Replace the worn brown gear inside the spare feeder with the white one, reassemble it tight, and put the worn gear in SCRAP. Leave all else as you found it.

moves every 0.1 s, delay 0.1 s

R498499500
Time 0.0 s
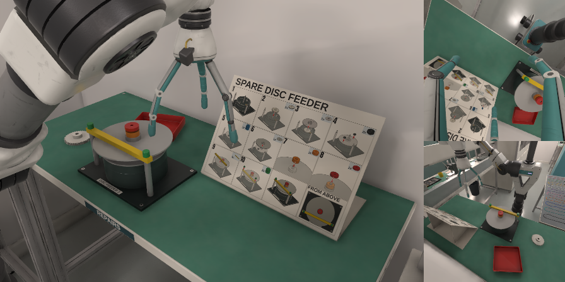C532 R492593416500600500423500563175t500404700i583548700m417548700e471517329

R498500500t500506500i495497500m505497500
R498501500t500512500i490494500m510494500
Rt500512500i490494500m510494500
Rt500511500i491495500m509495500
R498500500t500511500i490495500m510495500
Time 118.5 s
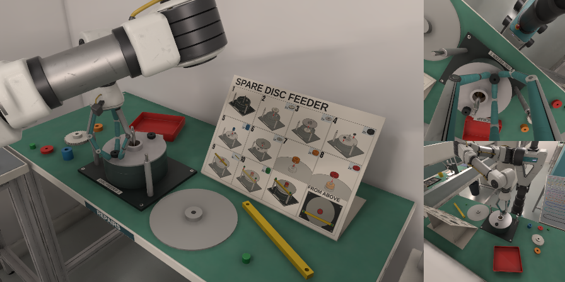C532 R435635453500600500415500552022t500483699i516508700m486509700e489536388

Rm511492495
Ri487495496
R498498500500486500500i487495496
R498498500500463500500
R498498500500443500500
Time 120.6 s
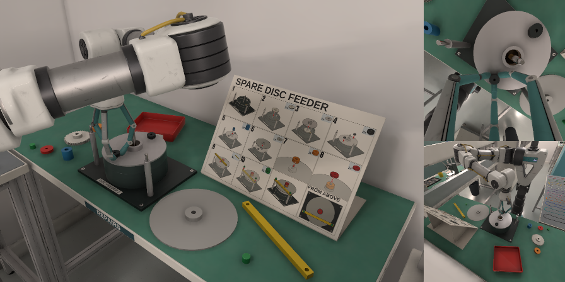C532 R435635453500600500585500448019t500484698i514508699m486508699e491545387

R499498499500428500500
R499498499500428500500
R499498500500427500500
R499498500500427500500e502504497
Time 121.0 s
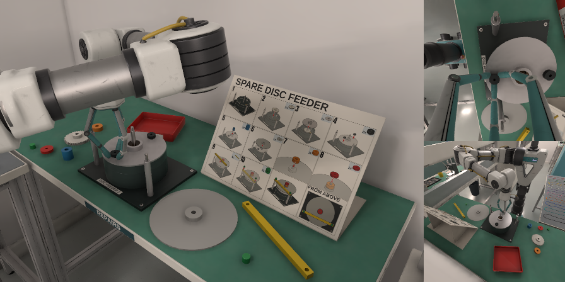C532 R435635453500600500596500528019t500484698i514508699m486508699e492547387

R499498500500427500500
R499498500500427500500
R499498500500427500500t500512496i484491493e502504498
R499498500500435500500t500506498i492496497m509496497
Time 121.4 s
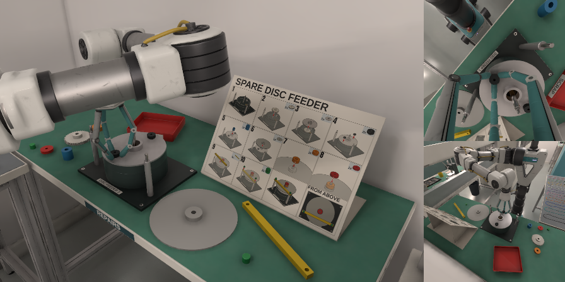C532 R435635453500600500533500594019t500484698i514508699m486508699e492549387

R499498500500446500500t500499500i500500501m499500500
R499498500500463500500i501500500
Rt500499500i501500500m499501500
R499499500500492500500t500499500i502501499m499502500
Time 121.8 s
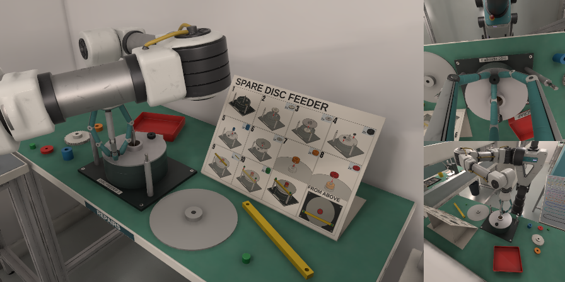C532 R435635453500600500469500595023t500482699i515509700m484508699e492550387

Rt500497500i503501500m498502500
Rt500495500i504502500m496503500
Ri503502500
R498499500500505500500t500499500i501501500m498501500
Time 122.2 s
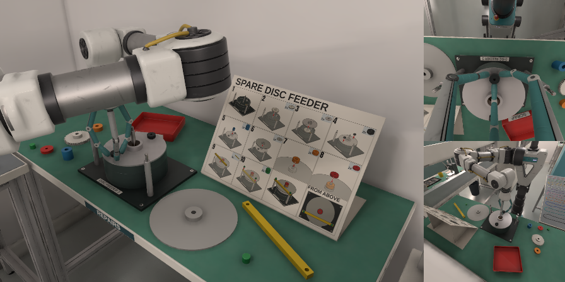C532 R435635453500600500462500593029t500479699i518510699m483510699e492550387

R499499500500525500500
R499499500500548500500m498501501e501496497
R499499500500564500500m498501501
R498499500500570500500m499500500
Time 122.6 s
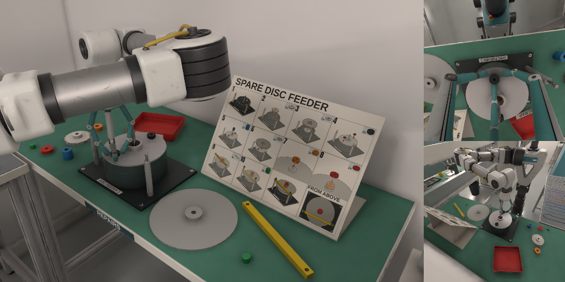C532 R435635453500600500484500599032t500478699i520511699m481511699e492550386

R498499500500571500500t500500501
R498499500500572500500m501500500
R498499500500573500500
R498499500500573500500e500492497
